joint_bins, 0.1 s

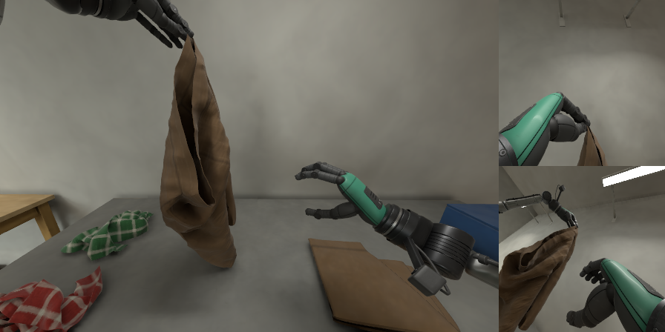R joints 36 75 -27 125 37 13 44, 516 -129 309, 60 73 -34, 22 26 94, 70, tips 15 4 124, 21 89 126, 4 89 125, -13 89 122, -28 91 108. L joints 106 39 -36 92 57 -59 49, 591 133 637, 65 -60 -46, -63 -10 -77, 0, tips 13 -45 124, 22 -49 125, 8 -52 126, -12 -47 122, -28 -49 109. Torso joints 198. Base. Head 0 8. Camera 179 0 488, 95 0 -32, 0 -100 0

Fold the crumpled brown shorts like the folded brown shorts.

128 128 128 128 128 128 128 185 128 128 128 128 128 128 128 128 128 128 128 128 128 128 128 128 128 128 128 128 128 128 0 128 128 128 128 128 128 128 128 128 128 128 128 128 128 128 128 128 128 128 128 128
